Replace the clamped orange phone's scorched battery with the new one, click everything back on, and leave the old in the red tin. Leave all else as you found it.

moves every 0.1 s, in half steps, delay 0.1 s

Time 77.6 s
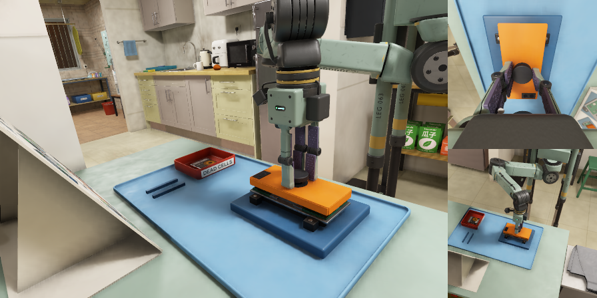C520 R527551357500600501425500434036e538502446

R500512500
R501512498
R500516500
R500520500
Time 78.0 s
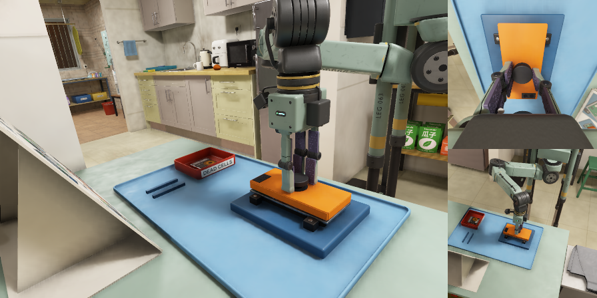C520 R527553357499600501425500434036e537503446

R500524500
R503530499
R503532499
hold
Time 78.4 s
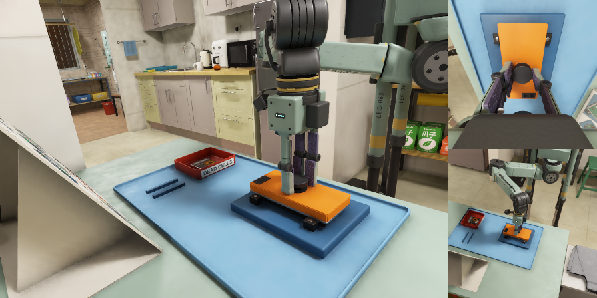C520 R527554357500600501425500434036e537504445

hold
R503514499e501498503
R503500499e502492505
R503496499e502490501
Re500496500
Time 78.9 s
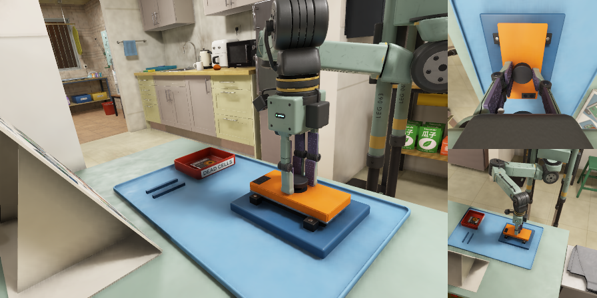C520 R527554357500600501425500434036e538503446

hold
hold
R500500500
hold
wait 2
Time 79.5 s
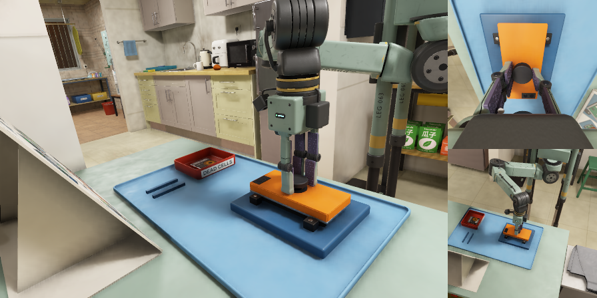C520 R527554357500600501425500434036e538503446

R500500500500500500511
hold
hold
R500500500
R500498500
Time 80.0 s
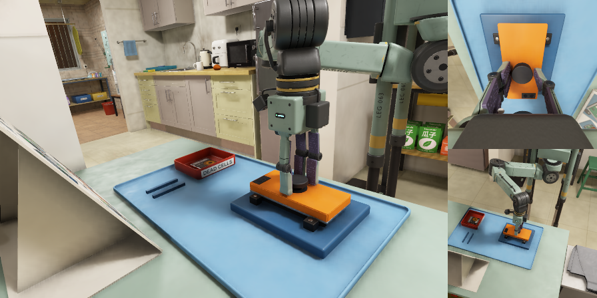C520 R527554357500600501425501434048e537503446

R500488500
R503472499
R506446502
R509422503500498500533e509460499
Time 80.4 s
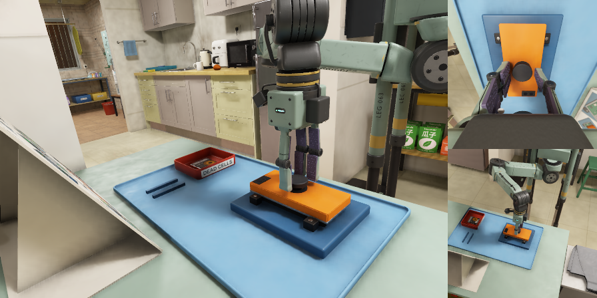C520 R527551357499600501425500434047e538501446

R526422515e516454510
R548434527500500500500
R549464530
R537486521
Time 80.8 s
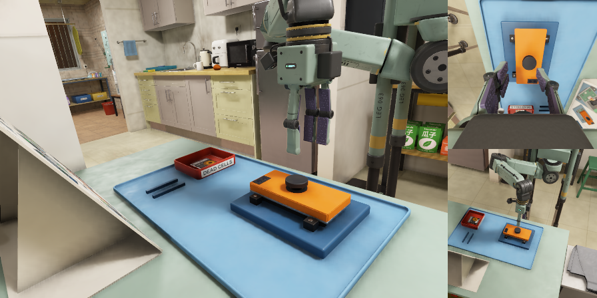C520 R534534361499600501425500434062e541493449

R519498511
hold
hold
hold
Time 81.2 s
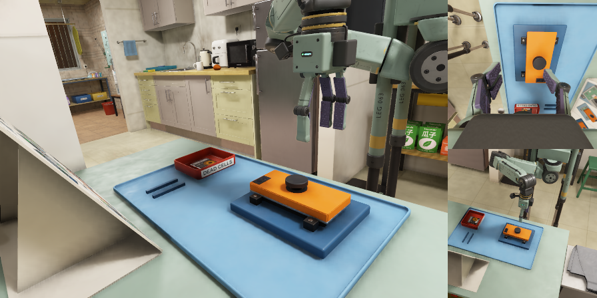C520 R538533363499600501425500434080e542493451

hold
hold
hold
hold
